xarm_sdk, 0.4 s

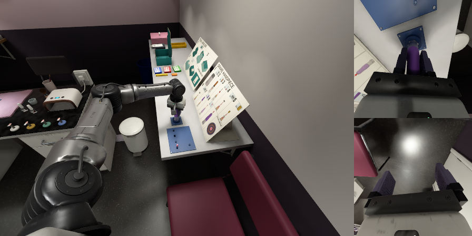R 443 -438 21, 0 0 -100, 0 -100 0, 94. L 451 628 78, -1 0 -100, -73 69 0, 28. Base. Head 65 46. Camera 194 73 663, 30 63 -72, 91 -43 0
right.set_servo_cartesian([443.4, -438.1, 20.8, 180.0, 0.0, 0.0])
right.set_gripper_position(850)
left.set_servo_cartesian([451.3, 628.0, 77.5, 179.8, -0.3, -133.5])
left.set_gripper_position(251)
base.move(0.0, 0.0, 0.0)
head.move(64.8, 46.0)

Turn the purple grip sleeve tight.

right.set_servo_cartesian([443.3, -438.4, 21.0, 179.9, 0.0, 0.0])
left.set_servo_cartesian([451.1, 627.2, 77.5, 180.2, -0.2, -162.4])
left.set_gripper_position(0)
base.move(-0.2, 0.0, 0.0)
